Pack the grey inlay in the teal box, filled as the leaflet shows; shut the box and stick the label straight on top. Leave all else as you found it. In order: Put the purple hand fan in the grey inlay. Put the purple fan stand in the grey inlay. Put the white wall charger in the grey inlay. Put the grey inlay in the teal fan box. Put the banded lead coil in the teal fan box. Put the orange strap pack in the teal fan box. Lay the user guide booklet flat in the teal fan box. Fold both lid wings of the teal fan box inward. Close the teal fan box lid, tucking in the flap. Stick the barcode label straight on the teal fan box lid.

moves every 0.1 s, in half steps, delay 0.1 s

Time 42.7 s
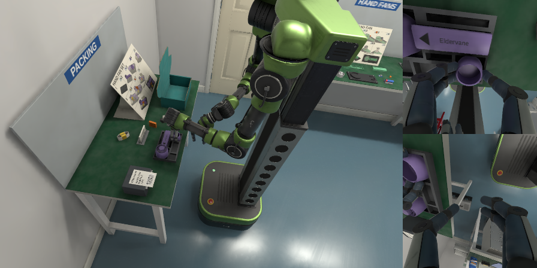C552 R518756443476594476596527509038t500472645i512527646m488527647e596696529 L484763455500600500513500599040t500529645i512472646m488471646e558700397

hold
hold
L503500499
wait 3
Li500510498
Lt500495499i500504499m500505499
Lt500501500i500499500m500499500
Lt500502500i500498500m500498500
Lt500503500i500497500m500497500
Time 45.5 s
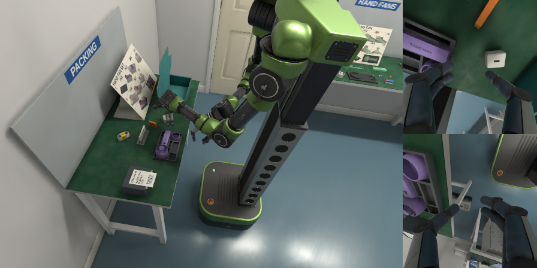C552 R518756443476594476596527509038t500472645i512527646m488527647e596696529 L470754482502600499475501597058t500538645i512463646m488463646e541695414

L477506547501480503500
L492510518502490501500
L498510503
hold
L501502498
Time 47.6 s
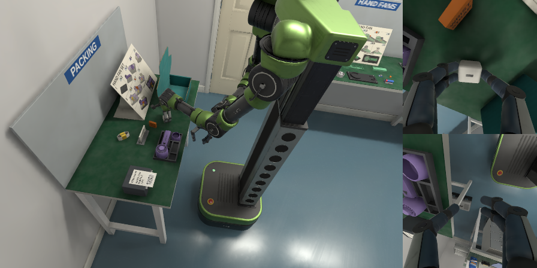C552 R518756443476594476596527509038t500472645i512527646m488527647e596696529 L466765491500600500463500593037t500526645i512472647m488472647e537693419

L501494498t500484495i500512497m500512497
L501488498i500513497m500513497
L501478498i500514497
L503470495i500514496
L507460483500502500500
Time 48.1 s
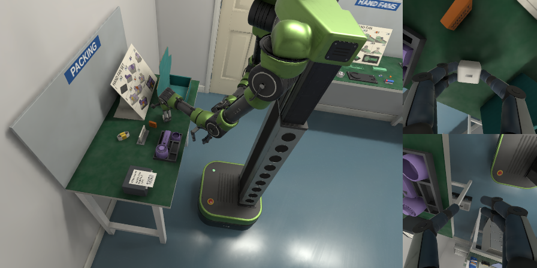C552 R518756443476594476596527509038t500472645i512527646m488527647e596696529 L466762491500600500463500593036t500525645i512472647m488472646e537693418

L510452467498504499500
L518448434498510496500
L527448402498516496500
L535454375498520496500
L541462362498524496500
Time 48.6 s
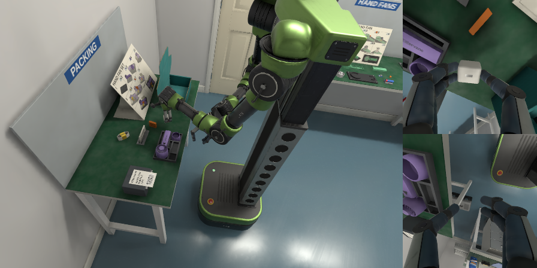C552 R518756443476594476596527509038t500472645i512527646m488527647e596696529 L470752476501600499470501595036t500525645i512473646m488472646e544697409

L547472356499526497500
L548480354500528500500
L549492352502530504500
L546502353501532505500
L537514357502532504500
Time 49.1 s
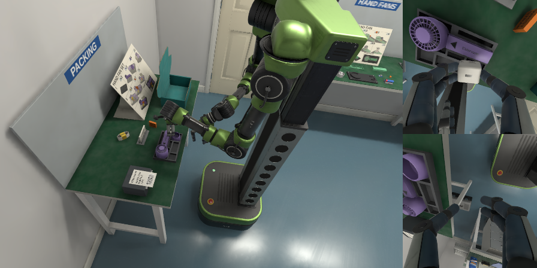C552 R518756443476594476596527509038t500472645i512527646m488527647e596696529 L480748442499600500493500600036t500525645i512473646m488472646e561701395

L526522367501532503500
L512530387500530500500
L505532411498526496500
L501532443498518496500
L500530468
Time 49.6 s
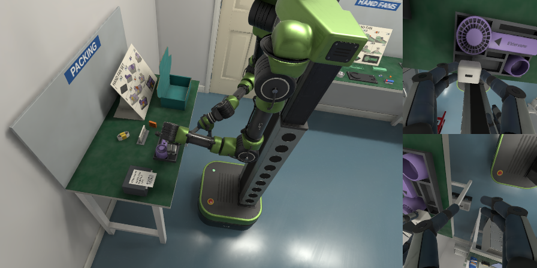C552 R518756443476594476596527509038t500472645i512527646m488527647e596696529 L482754422499600501511499599036t500525645i512473646m488472646e566701393

L501522487498506499500
L500514496
hold
hold
hold
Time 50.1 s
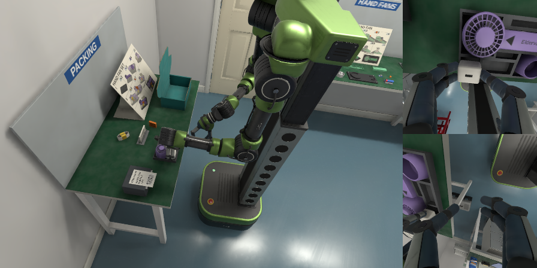C552 R518756443476594476596527509038t500472645i512527646m488527647e596696529 L482757421500600500513500599036t500525645i512473646m488472646e565701393

L503500499501498503500
L501502498507498508500
L501504498514496512500
L504508498517498514500
L504508498517498514500
L504510498512500511500
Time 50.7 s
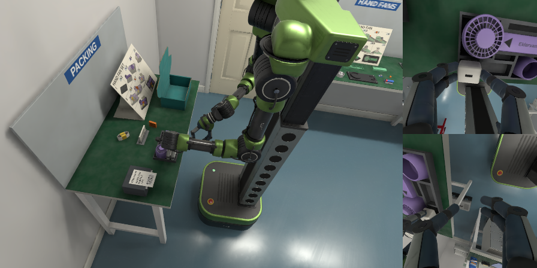C552 R518756443476594476596527509038t500472645i512527646m488527647e596696529 L482758421492599509512492599036t500525645i512473646m488472646e570701393

L503508499
L505508496t500486496m500513496
L507504492
L506502494496500495500
L503502499489500491500
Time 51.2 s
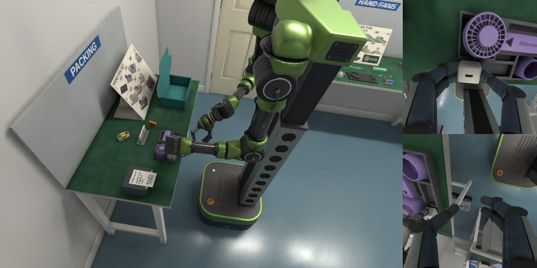C552 R518756443476594476596527509038t500472645i512527646m488527647e596696529 L483760420490599511512490599036t500525645i512473646m488473646e572701393

L497504505483500486500
L496506507481500485500
L496506507485500487500
L497508505
L498510503
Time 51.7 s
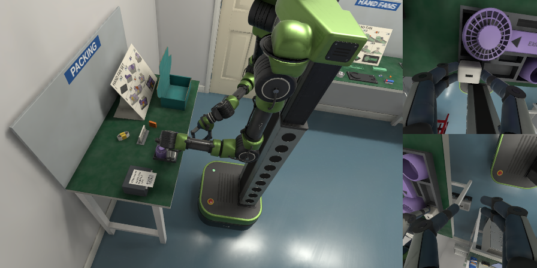C552 R518756443476594476596527509038t500472645i512527646m488527647e596696529 L482762421499600500512500599036t500526645i512473646m488473646e566701393

L499512502
L502510501
L502508501
hold
hold
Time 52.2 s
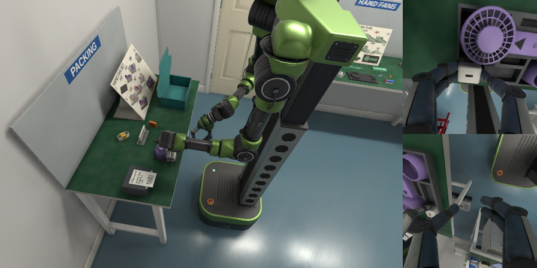C552 R518756443476594476596527509038t500472645i512527646m488527647e596696529 L482764421500600500512500599036t500526645i512473646m488473646e565701393

hold
Lt500490498i500509498m500508498
Lt500498500i500502500m500502500
Lt500501500i500499500m500499500
Lt500502500i500497500m500497500
Lt500502499i500497500m500497500
hold
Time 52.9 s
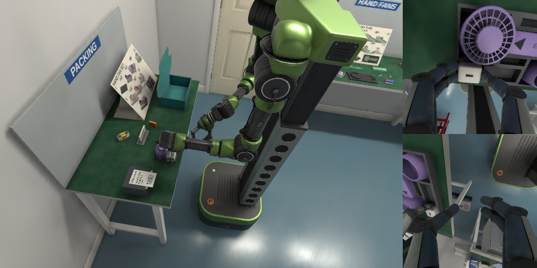C552 R518756443476594476596527509038t500472645i512527646m488527647e596696529 L482764421500600500512500599041t500528645i512471646m488471646e565701393

hold
Lt500502500
R498498499t500494500i500506500m500506500 Lt500502501
R492498498501502498500t500485500i500514500m500515500 L503494499t500502501
R479498497502504497500t500478500i500522500m500522500 L503488499
R462498494506506494500t500475500i500526500m500526500 L503480499t500501500
R441498491508508491500t500482500 L504472498500498500500
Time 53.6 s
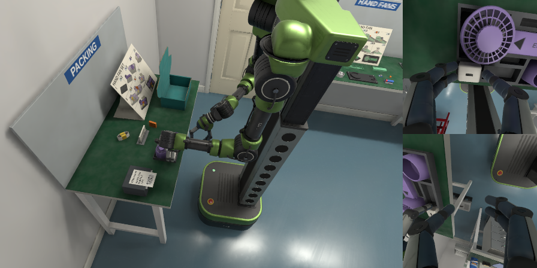C552 R516756443477595477596525507071t500455646i512543647m488543647e595697525 L482763421500600500512500599045t500531646i512470646m488470646e566701393

R421496489511512488500 L509466489500496500500
R406496487512514486500 L521466473500492500500
R397496486512516486500 L543474446500484500500
R395496485512516486500 L562484425500478500500
R397494486514516487500 L572492415498474499500
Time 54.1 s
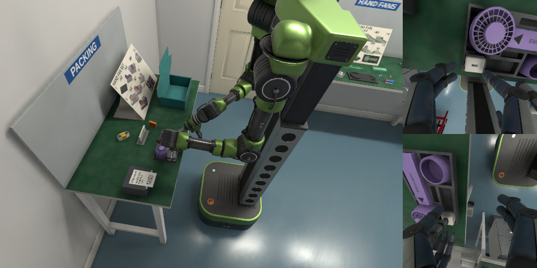C552 R497756441484598486599516500099t500441646i512558647m488558647e583701507 L486757415499600500505500600045t500532645i512470646m488470646e573701393

R397494486514514487500 L567496421497476501500
R397494486515514486500 L551498440497482501500
R400496488512514486500 L535500460500488500500
R417500491510512490500 L518500481
R439506494507510492500
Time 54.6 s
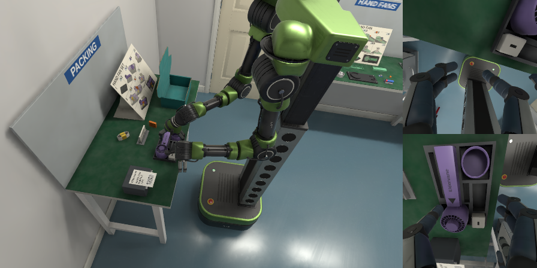C552 R476756438494600497599506490099t500441646i512558647m488558647e562699490 L497756401499600500491500600045t500532645i512470646m488470646e585699396

R465510496505506496500
R485510498 L504498500497500501500
R497510501
R502506501
R502504501
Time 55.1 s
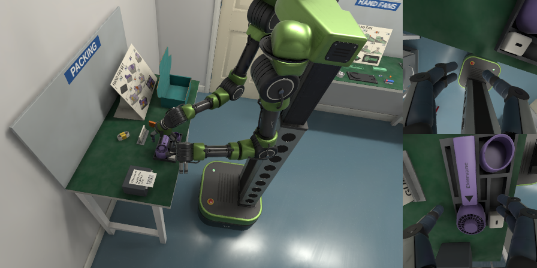C552 R469758437497600500599503487099t500441646i512558647m488558647e557697487 L498756401499600499491501600045t500532645i512470646m488470646e585699396

hold
hold
hold
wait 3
R502498504
hold
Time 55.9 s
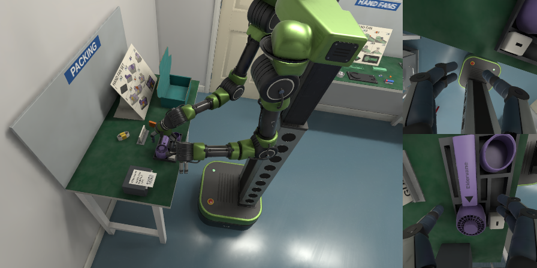C552 R469758437497600500599503487099t500441646i512558647m488558647e557697487 L498756401499600499491501600045t500532645i512470646m488470646e585699396

hold
hold
R502502501t500501500i500498500m500499500
R502508501t500503500m500498500
R502516501t500507501i500495501m500495501
R503526502t500502500i500498500m500499500
